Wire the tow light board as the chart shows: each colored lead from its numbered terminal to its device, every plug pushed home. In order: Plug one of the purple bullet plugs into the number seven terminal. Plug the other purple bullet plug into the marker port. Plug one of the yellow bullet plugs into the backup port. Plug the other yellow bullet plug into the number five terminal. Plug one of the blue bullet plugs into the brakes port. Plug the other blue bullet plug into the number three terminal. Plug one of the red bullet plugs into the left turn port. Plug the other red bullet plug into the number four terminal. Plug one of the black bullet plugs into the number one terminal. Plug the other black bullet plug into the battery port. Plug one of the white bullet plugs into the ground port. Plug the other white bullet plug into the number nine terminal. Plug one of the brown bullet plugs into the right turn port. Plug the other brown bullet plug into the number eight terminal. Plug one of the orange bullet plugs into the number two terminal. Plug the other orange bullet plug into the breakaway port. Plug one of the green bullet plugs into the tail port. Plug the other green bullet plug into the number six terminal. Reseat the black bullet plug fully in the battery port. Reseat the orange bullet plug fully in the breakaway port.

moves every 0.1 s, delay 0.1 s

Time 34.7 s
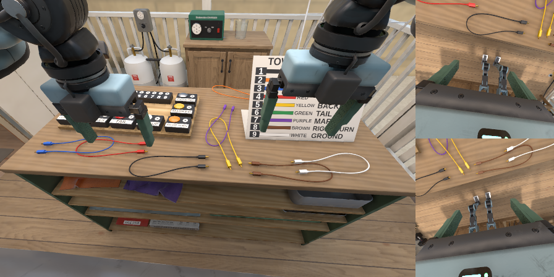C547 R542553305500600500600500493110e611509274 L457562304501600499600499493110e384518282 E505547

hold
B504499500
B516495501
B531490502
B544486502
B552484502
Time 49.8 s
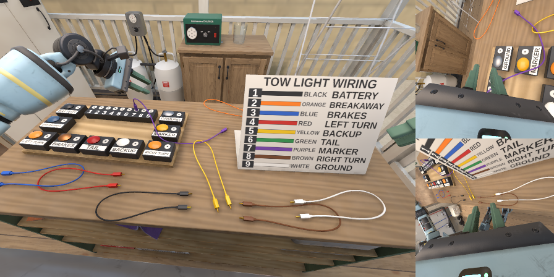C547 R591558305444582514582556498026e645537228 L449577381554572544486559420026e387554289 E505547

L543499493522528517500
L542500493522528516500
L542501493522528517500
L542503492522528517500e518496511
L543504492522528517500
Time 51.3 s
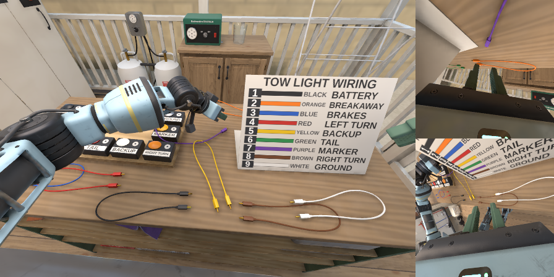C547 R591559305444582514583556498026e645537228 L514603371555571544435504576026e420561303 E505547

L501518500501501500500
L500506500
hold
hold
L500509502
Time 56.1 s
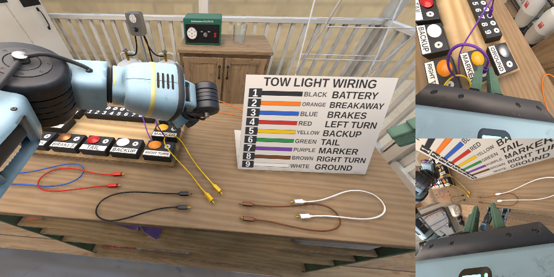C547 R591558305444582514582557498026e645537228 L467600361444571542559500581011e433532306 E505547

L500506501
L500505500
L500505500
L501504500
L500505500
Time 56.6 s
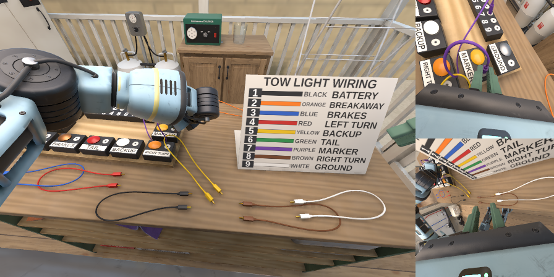C547 R591558305444582514582557498026e645537228 L467603362443571542559500581011e434534306 E505547

hold
L500502500
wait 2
L500505500
L500508500
L500509500
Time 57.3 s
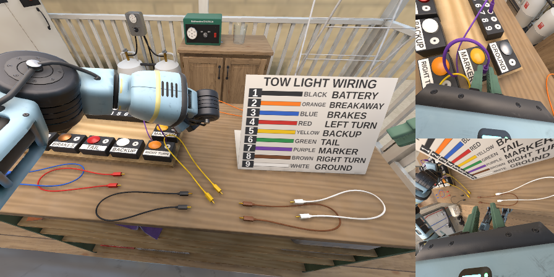C547 R591559305444582514582557498026e645537228 L467604362443570542559500581011e435535306 E505547

L500511500
L500513501
L500513501
hold
hold
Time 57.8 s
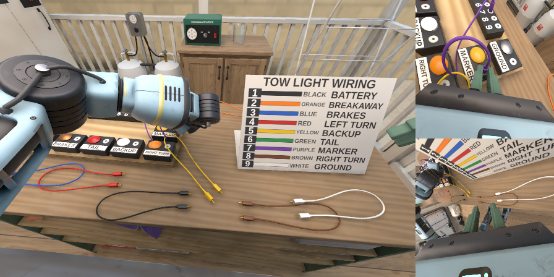C547 R591559305444582514582557498026e645537228 L467606362442569543559499581011e436536307 E505547

hold
hold
L499507500
L499501500
L499500500
hold
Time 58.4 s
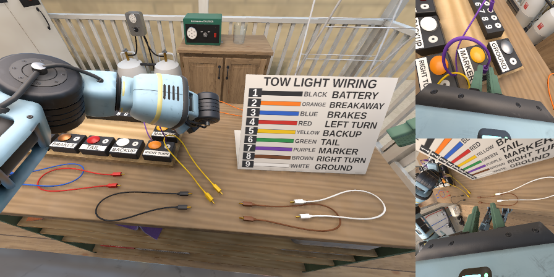C547 R591559304444582514582557498026e645537227 L467605361443570542559500580011e435535306 E505547

hold
hold
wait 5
L499500500500500500510
hold
hold
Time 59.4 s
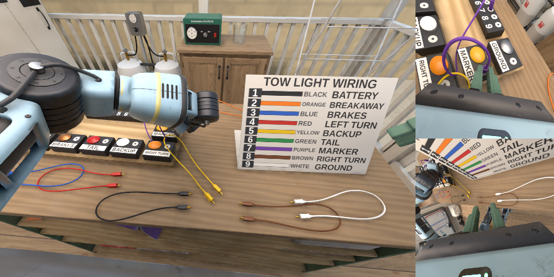C547 R591558305444582514582557498026e645537228 L467605361443571542559500580011e435535306 E505547

hold
L504493497
L510481492
L514464489
L512449489499500499500
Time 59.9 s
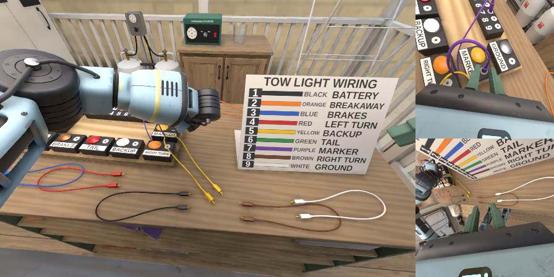C547 R591558305444582514582557498026e645537228 L469602360443571542559500580021e435533306 E505547

L513451484492500494500
L519466471481501485500
L525483461473502478505
L527494457470503474500
L529503455470504473500
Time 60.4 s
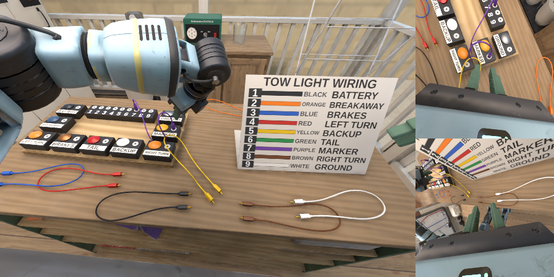C547 R591558305444582514582557498026e645537228 L478581348460588524561506579025e430523304 E505547

L529507455471504473500
L530509455472504471500
L530512455473504470500
L529521456473504470500
L529531458475503470500e482552496
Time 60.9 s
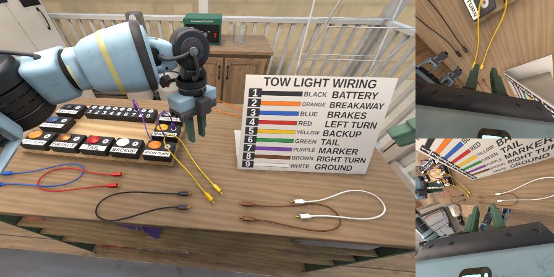C547 R591558305444582514582557498026e645537228 L494584324510597477572510569026e419536305 E505547

L525542465479502474500
L518552474484501480500
L511553483490500487500
L505543492495500494500
L502528498
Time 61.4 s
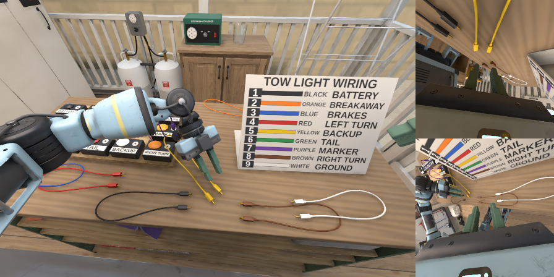C547 R591558304444582514582557498026e645537228 L505605308544572447576501565026e413563301 E505547

L501513499
hold
hold
hold
L502507501500498499500
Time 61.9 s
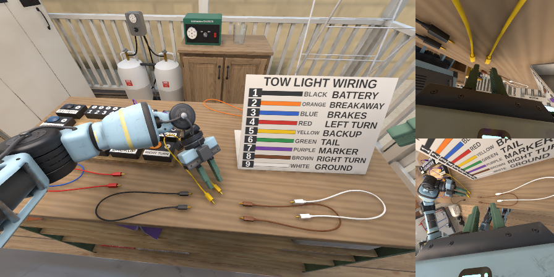C547 R591558305444582514582557498026e645537228 L506613307545571446577500564026e414567300 E505547

L504513501500497499500
L503515500
L502511500
L500508500
L500505500
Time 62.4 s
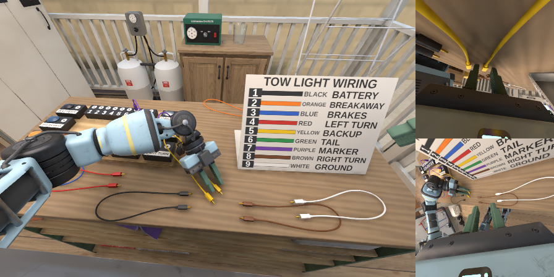C547 R591558304444582514582557498026e645537228 L507618307547571447575500566026e415570299 E505547

L500503501
hold
hold
L500501500500500500474
hold
hold
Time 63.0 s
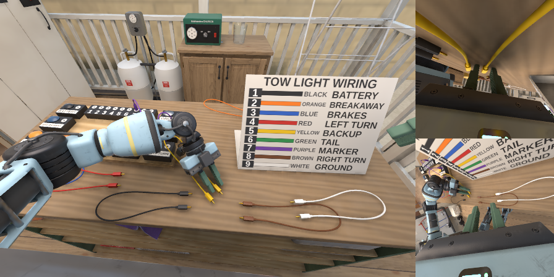C547 R591558305444582514582556498026e645537228 L507619307547570447575500566018e415571299 E505547

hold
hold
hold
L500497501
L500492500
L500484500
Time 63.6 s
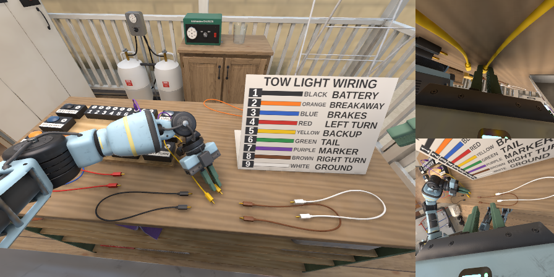C547 R591558304444582514582557498026e645537228 L507618307547571447575500566011e415571299 E505547

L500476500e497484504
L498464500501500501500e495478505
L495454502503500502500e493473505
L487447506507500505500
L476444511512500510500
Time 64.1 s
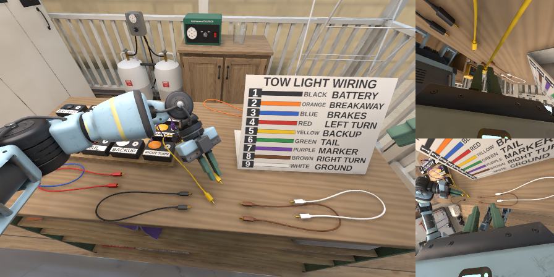C547 R591559305444582514582557498026e645537228 L505601308546573450575499566011e412562301 E505547

L463452517518500515500
L451462524524500519500
L442476530529500523500
L437486533531501526500e479460488
L435494534532501527500
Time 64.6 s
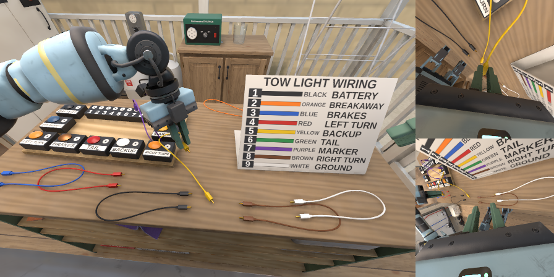C547 R591559305444582514582557498026e645537228 L481580320517598486575497566011e403538299 E505547

L434500534532501527500
L434508534532500528500
L436514534531500527500
L444527530527500524500
L455538524522500520500e492516497
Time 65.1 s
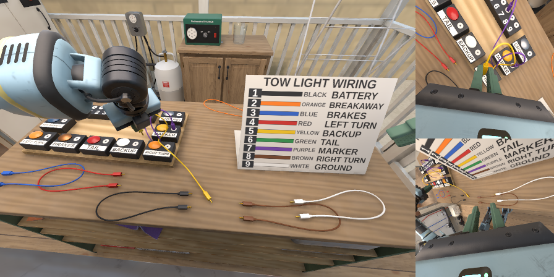C547 R591559305444582514582557498026e645537228 L447583338469586541577498563011e392530292 E505547

L472540514514501513500
L487535506507501507500
L496522502
hold
hold
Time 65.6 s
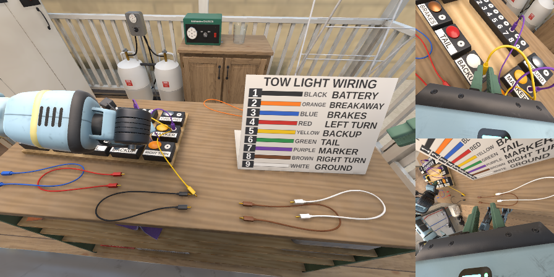C547 R591559305444582514582557498026e645537228 L436599343456571555578500563011e389537291 E505547

hold
hold
hold
L501501500
hold
hold
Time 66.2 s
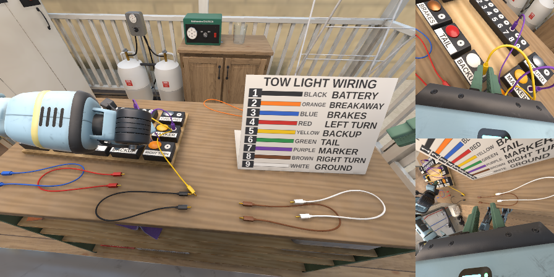C547 R591559305444582514582557498026e645537228 L436599343456571555578500563011e390537292 E505547

hold
L500484500500502500500
L500468500500505499500
L500457500499514498500
L500455500499525497500
L499465501501533497500
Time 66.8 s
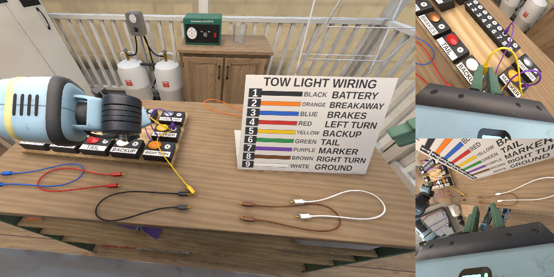C547 R591559305444582514582557498026e645537228 L436588343463572559584499554011e385532287 E505547

L499479501503536497500
L500490501505537497500
L501497501508538498500
L501504500511537499500
L500511499513535499500
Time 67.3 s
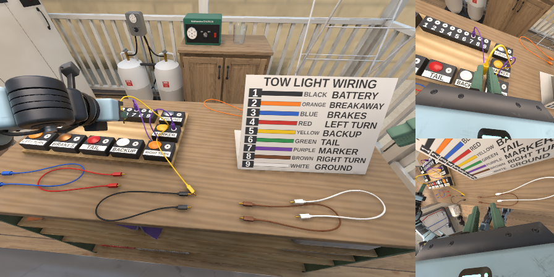C547 R591559305444582514582557498026e645537228 L437577343510568573599493492011e365535264 E505547

L500524500514533498500
L500536500513528498500
L499539499509517499500
L500533499505508500500
L501519499
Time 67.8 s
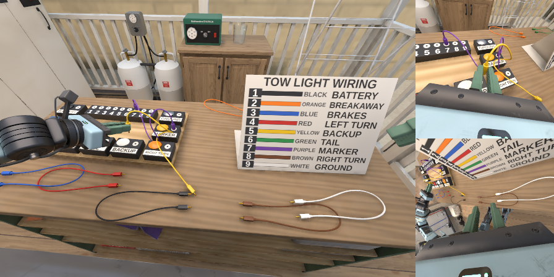C547 R592559305444582514582557498026e645537228 L436590343550551570582499443010e358543249 E505547

L500507500
Le501495503
hold
hold
hold
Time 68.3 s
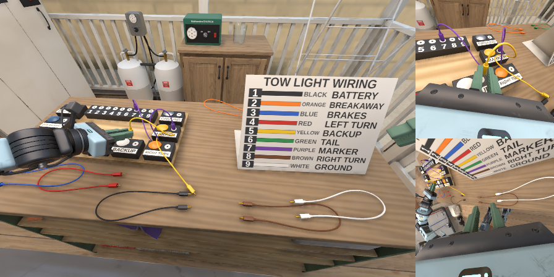C547 R591559305444582514582557498026e645537228 L436595343551550570581500441011e358543250 E505547

L500504499500500499500
L500509498501500499500
L500513499
L500513500
L501510500
